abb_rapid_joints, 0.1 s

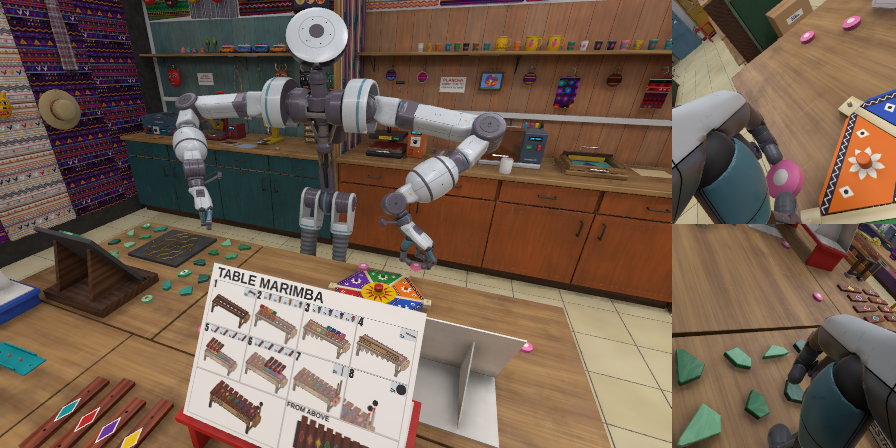R joints 16 88 -42 128 64 -28 3, 422 -350 916, 1 0 -100, 74 67 0, 31, tips 24 22 136, 24 94 137, 9 54 93. L joints 18 86 -53 131 28 -89 140, 338 518 862, 0 1 -100, -17 -99 -1, 20, tips 24 -30 134, 26 -85 135, 8 -56 79. Torso joints 561. Base. Camera 1439 609 1536, -85 -32 -43, -35 94 1
T_ROB_R: MoveAbsJ [16.4,88.5,-41.8,127.5,63.8,-27.5,3.0], vmax, fine, tool0;
T_ROB_R: g_MoveTo 31.5;
T_ROB_R: Set_thumb [23.8,22.4,135.7];
T_ROB_R: Set_index [23.9,94.0,137.0];
T_ROB_R: Set_middle [8.6,54.5,92.6];
T_ROB_L: MoveAbsJ [17.6,85.5,-53.0,130.6,27.8,-89.3,139.7], vmax, fine, tool0;
T_ROB_L: g_MoveTo 19.8;
T_ROB_L: Set_thumb [24.4,-29.9,133.8];
T_ROB_L: Set_index [26.0,-84.7,134.9];
T_ROB_L: Set_middle [8.5,-55.6,78.7];
Set_torso [560.7];
Set_base [0.0,0.0,0.0];

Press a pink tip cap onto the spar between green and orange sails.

T_ROB_R: MoveAbsJ [16.5,88.6,-41.7,127.7,63.7,-27.4,3.2], vmax, fine, tool0;
T_ROB_R: g_MoveTo 31.3;
T_ROB_R: Set_thumb [24.3,22.4,135.8];
T_ROB_R: Set_index [24.0,93.4,136.5];
T_ROB_R: Set_middle [8.6,54.6,92.6];
T_ROB_L: MoveAbsJ [20.3,81.3,-57.1,131.4,25.4,-93.3,141.4], vmax, fine, tool0;
T_ROB_L: g_MoveTo 4.8;
T_ROB_L: Set_thumb [26.1,-46.3,127.7];
T_ROB_L: Set_index [28.4,-68.9,128.4];
T_ROB_L: Set_middle [8.5,-54.8,79.3];
Set_torso [559.5];
Set_base [0.1,-0.2,0.0];
